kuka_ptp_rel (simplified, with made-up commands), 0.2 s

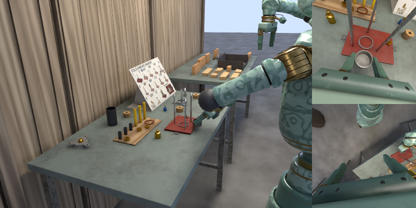R joints 129 44 -91 115 -103 124 -150, 373 -177 417, 0 0 -100, 0 100 0, 110. L joints 64 32 -93 103 47 -106 -42, 524 180 55, 65 29 -70, 40 -92 -1, 49. Torso joints 353. Base. Camera -329 1190 654, 71 -60 -36, -66 -75 -4

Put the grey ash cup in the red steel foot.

L: PTP_REL {A1 0.92, A2 -0.09, A3 0.06, A4 -2.42, A5 -0.47, A6 3.03, A7 -2.36}
L: GRIP(44.1)
